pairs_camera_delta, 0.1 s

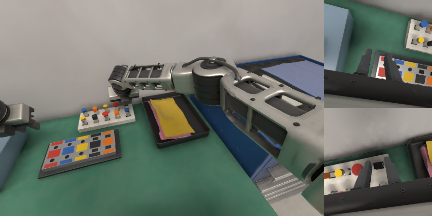R -163 -31 666, -16 31 94, 96 -19 22, 28. L -417 60 466, -15 36 92, 96 -19 23, 28. Base. Head -20 40. Camera 466, 0 -77 -64

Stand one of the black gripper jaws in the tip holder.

R: position x=+0 y=+4 z=+3 rotation rx=+0.0 ry=-0.1 rz=+0.0 | base forward=+0 left=+0 turn_left=+0.0
